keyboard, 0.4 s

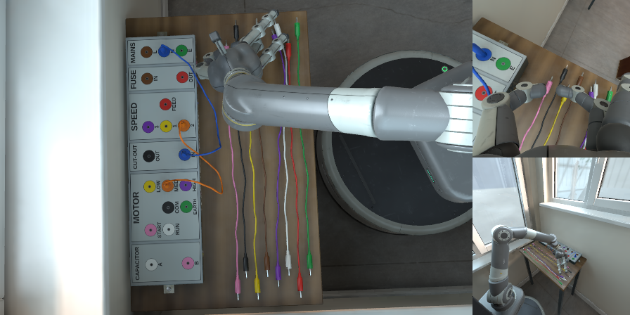R -37 1318 399, -15 78 61, 90 -14 40, 16, tips 0 -21 158, 30 125 157, 0 19 160, -30 125 157. Base. Camera 1373, -1 99 12, 100 1 0

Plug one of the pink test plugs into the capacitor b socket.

> f9 k1 x1
